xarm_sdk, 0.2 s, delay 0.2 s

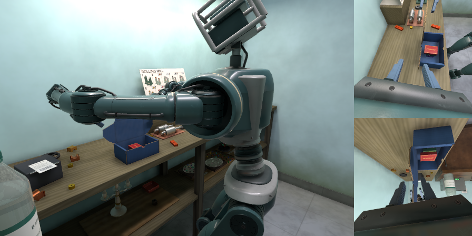R 496 -104 187, 36 69 -63, -93 30 -20, 40. L 593 132 190, -9 -72 -69, -93 31 -20, 50. Base. Camera -123 724 449, 45 -85 -27, -88 -47 0
right.set_servo_cartesian([496.3, -103.6, 187.0, -162.4, 48.6, -94.7])
right.set_gripper_position(309)
left.set_servo_cartesian([592.8, 132.2, 190.0, -163.6, -43.8, -119.9])
left.set_gripper_position(386)
base.move(0.0, 0.0, 0.0)

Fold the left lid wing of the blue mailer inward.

right.set_servo_cartesian([503.9, -77.0, 161.9, -162.3, 48.6, -94.7])
right.set_gripper_position(0)
left.set_servo_cartesian([593.2, 133.3, 189.9, -163.5, -43.6, -119.7])
base.move(0.0, -0.1, 0.0)
